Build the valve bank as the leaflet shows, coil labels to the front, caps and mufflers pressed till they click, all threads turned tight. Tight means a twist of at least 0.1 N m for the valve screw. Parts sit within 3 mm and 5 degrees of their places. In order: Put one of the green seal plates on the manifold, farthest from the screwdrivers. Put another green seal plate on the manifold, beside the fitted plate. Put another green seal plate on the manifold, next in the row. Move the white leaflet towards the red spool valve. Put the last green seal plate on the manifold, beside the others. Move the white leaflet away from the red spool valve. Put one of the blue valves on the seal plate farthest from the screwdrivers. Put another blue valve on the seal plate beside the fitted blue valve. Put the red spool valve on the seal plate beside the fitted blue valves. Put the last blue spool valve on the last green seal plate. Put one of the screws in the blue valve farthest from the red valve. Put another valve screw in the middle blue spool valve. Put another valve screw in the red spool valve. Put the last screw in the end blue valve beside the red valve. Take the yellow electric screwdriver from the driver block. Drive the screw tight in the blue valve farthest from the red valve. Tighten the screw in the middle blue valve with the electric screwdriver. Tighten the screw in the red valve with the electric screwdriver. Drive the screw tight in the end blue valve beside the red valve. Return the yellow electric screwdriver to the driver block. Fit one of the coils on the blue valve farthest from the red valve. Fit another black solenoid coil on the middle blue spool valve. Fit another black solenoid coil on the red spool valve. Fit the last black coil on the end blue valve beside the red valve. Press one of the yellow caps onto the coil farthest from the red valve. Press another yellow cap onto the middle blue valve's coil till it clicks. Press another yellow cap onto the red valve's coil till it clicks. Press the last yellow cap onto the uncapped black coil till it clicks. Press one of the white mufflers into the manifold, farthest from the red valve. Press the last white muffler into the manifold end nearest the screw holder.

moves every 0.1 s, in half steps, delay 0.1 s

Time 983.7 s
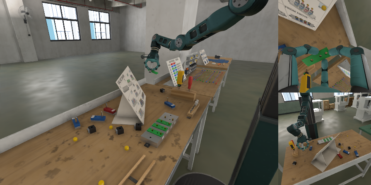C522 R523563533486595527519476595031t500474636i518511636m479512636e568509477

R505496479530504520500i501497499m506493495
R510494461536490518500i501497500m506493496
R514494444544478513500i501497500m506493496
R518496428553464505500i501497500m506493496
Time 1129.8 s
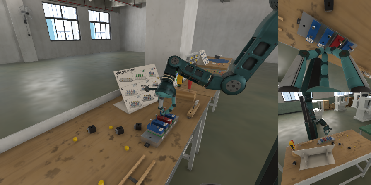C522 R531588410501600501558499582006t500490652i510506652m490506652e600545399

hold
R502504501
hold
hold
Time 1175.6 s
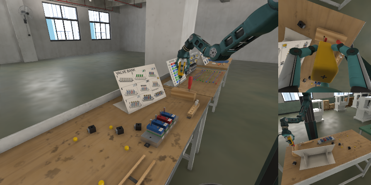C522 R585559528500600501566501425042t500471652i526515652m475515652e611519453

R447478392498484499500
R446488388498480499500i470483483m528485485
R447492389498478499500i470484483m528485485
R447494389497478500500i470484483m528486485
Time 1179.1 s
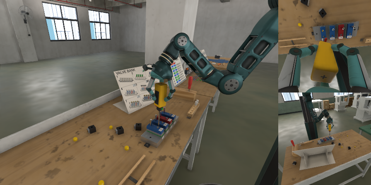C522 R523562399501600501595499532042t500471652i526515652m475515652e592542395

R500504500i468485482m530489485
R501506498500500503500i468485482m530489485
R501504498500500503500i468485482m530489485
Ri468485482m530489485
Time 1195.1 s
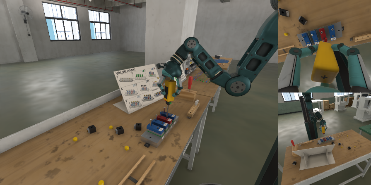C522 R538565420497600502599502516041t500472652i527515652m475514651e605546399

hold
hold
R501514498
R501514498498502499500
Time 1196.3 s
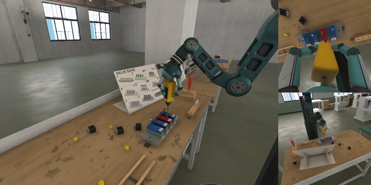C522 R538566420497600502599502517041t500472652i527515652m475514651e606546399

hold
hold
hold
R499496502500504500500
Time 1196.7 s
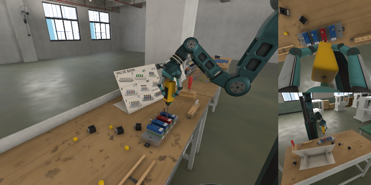C522 R538566420497600502598502518042t500472652i527515652m475514651e605546399

R499490502500502500500
R499484502500500500500
R499476502
R499466502500502503500
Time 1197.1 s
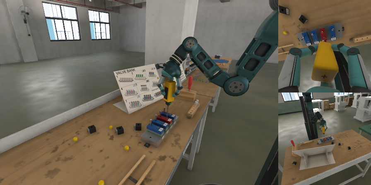C522 R538565420499600502598501520042t500472652i527515652m475515652e605546399

R500458503
R506452508502506504500
R521474515501508498500
R530492533500516497500
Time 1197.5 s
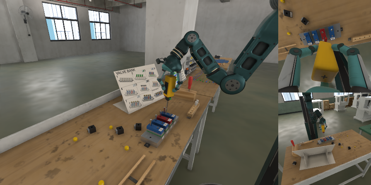C522 R539558422497600502598503518042t500472652i527515652m475515652e602545401

R535504548500522497500
R530514542500518497500
R522518527501510498500
R512516510
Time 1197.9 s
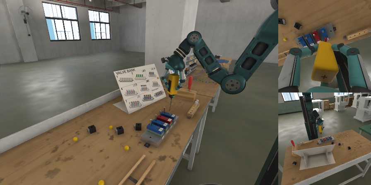C522 R545560430499600502600501505042t500472652i527515652m475515652e605546403

R504512501500502500500
hold
hold
hold
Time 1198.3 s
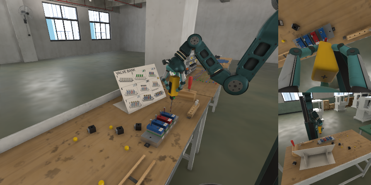C522 R546562431499600503600501504042t500472652i527515652m475515652e607546402

hold
hold
R501498498
hold
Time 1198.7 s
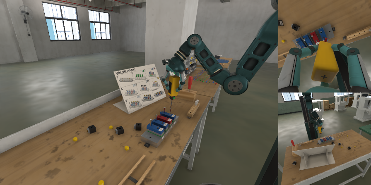C522 R546562431499600503600501504042t500472652i527515652m475515652e607546402

hold
hold
R501500498
R503502497
R504502495
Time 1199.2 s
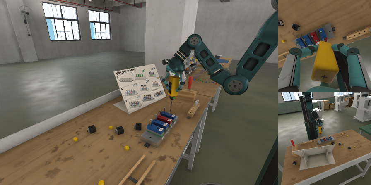C522 R546562431499600503600501504042t500472652i527515652m475515652e607546402

R504502495
hold
hold
hold
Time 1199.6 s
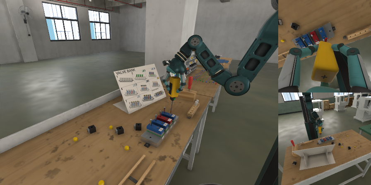C522 R546563430499600503600501504042t500472652i527515652m475515652e608547401

R500500500
R500506500
R500512500
R500512500
R503514500
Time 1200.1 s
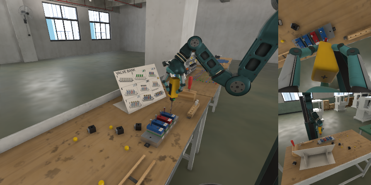C522 R546564430498600503600502504042t500472652i527515652m475514652e608547400

hold
hold
R499514502
hold
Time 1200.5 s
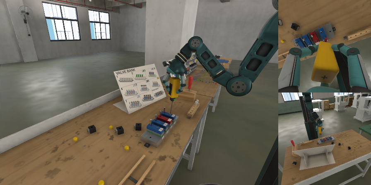C522 R546564430498600503600502504041t500473651i527515652m475514652e609547400

hold
hold
R501512498500502497500
R501514498
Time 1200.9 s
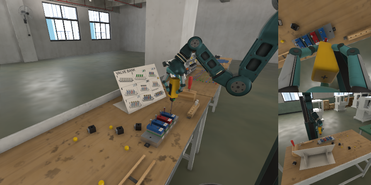C522 R546565430498600503600502504041t500473651i527515652m475514652e609547400

hold
R502514501
hold
R500516500
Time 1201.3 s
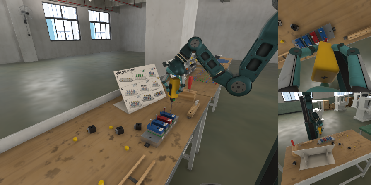C522 R546565430498600503600502503041t500473651i527515652m475514652e609547400

hold
hold
R502514501498502499500
hold
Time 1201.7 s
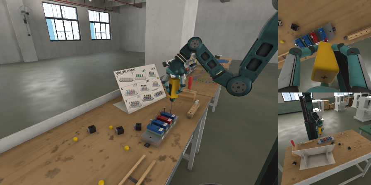C522 R546565430498600503600502503041t500473651i527515652m475514652e609547400

hold
R501514498
R501514498
hold
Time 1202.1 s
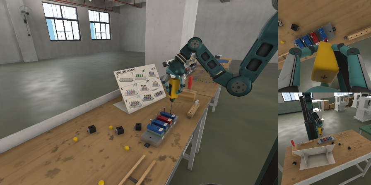C522 R546565430498600503600502502041t500473651i527515652m475514652e609547400

R500516500
hold
R503514500
hold
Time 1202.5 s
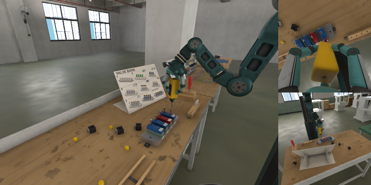C522 R546566430498600503600502502041t500473651i527515652m475514652e609547400

hold
R502516501
hold
hold
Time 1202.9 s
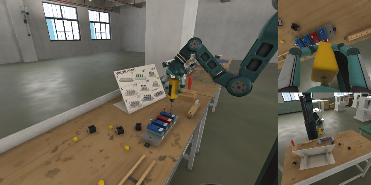C522 R546566430498600503600502504041t500472651i527515652m475514651e609547400

R499500502500500500500
hold
hold
hold
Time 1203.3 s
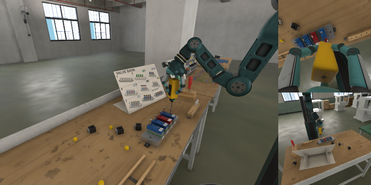C522 R545565430498600503600502506041t500472651i527515652m475514652e609547400

hold
R499496502500502500500
R499490502500498500500
R499484502
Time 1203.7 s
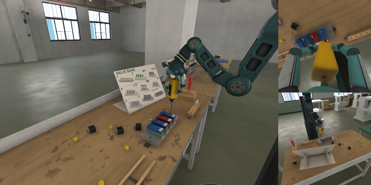C522 R546565430498600503600501506042t500472651i527515652m475514652e609547400

R500476503
R502466501500500503500
R506468500500500500500
R508472512500506500500
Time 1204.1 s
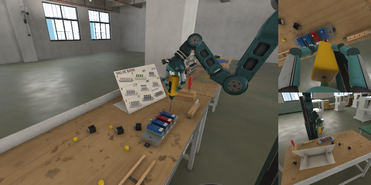C522 R546561431498600503600502507042t500472651i527515652m475514652e607546402

R511472533500512500500
R524476565498524499500
R536478594498534499500
R544482606500538500500
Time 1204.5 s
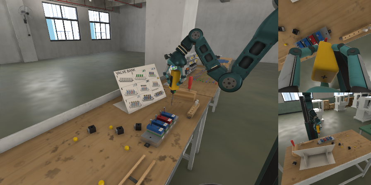C522 R549555440498600503600502494042t500472651i527515652m475514652e604545406

R545486607500536500500
R544490606500534500500
R543494607500534500500
R541496606500534500500
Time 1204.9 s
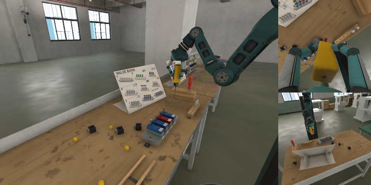C522 R559553464498600502595502468042t500472651i527515652m475514652e604542417

R541496606501532498500
R543498607501528498500
R543498607500526500500
R543500607500526500500
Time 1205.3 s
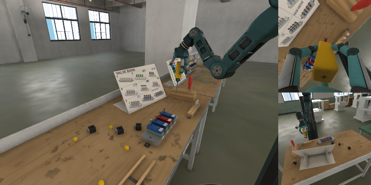C522 R568553487500600501585501447042t500472651i527515652m475514652e606537429

R543502607503526500500
R543504607503524500500
R541506606501520498500
R541510606501520498500
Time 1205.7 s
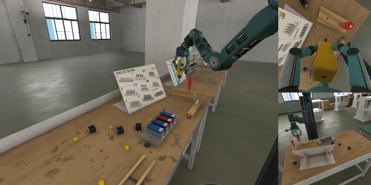C522 R577554510500600501574501432042t500472651i527515652m475514652e608530441

R539516602503518500500
R530522578503514500500
R520524551503508500500
R507520522503504500500
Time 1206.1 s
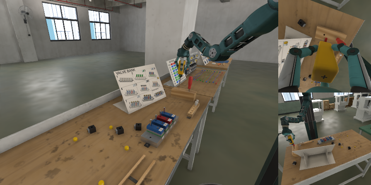C522 R585559530501600500565500424042t500472651i527515652m475514652e610519453

R499514504
R497508497
hold
hold
